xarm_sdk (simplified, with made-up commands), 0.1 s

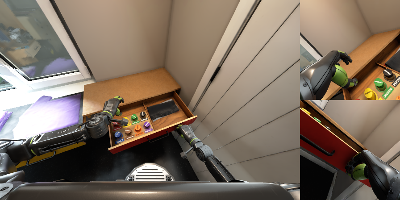R 390 -200 25, 47 18 -87, 81 30 50, 0, tips 16 42 124, 24 52 125, 5 48 125, -10 41 60, -22 40 55. L 452 176 224, 48 -10 -87, -88 -2 -48, 56, tips 15 -11 124, 24 -82 125, 7 -82 125, -10 -40 66, -22 -39 59. Base. Head 0 50. Camera 96 0 716, 64 0 -77, 0 -100 0
right.set_servo_cartesian([389.8, -200.2, 25.2, 150.0, -0.3, 110.5])
right.set_gripper_position(0)
right.move_thumb(15.7, 42.1, 123.8)
right.move_index(24.0, 51.7, 125.0)
right.move_middle(5.4, 47.5, 124.6)
right.move_ring(-10.3, 41.4, 60.3)
right.move_little(-21.5, 40.4, 54.6)
left.set_servo_cartesian([452.2, 175.6, 223.9, -151.2, -5.3, -91.8])
left.set_gripper_position(498)
left.move_thumb(14.9, -11.1, 124.2)
left.move_index(24.0, -82.2, 125.1)
left.move_middle(6.6, -82.4, 125.3)
left.move_ring(-10.0, -40.3, 65.9)
left.move_little(-21.6, -39.5, 59.1)
base.move(0.0, 0.0, 0.0)
head.move(0.0, 50.0)

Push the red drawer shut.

right.set_servo_cartesian([410.9, -192.0, 26.8, 148.9, -0.4, 110.5])
right.move_thumb(15.2, 44.5, 122.9)
right.move_index(23.6, 50.4, 124.5)
right.move_middle(5.8, 49.0, 125.0)
right.move_ring(-10.5, 41.7, 60.3)
right.move_little(-21.1, 40.3, 54.6)
left.set_servo_cartesian([452.5, 175.7, 223.7, -151.2, -5.3, -91.8])
left.set_gripper_position(500)
left.move_thumb(14.8, -11.0, 124.1)
left.move_index(24.1, -82.4, 125.0)
left.move_middle(6.6, -82.5, 125.2)
left.move_ring(-10.0, -40.4, 65.2)
left.move_little(-20.9, -39.5, 58.3)
base.move(0.1, 0.1, 0.0)
head.move(0.2, 50.0)
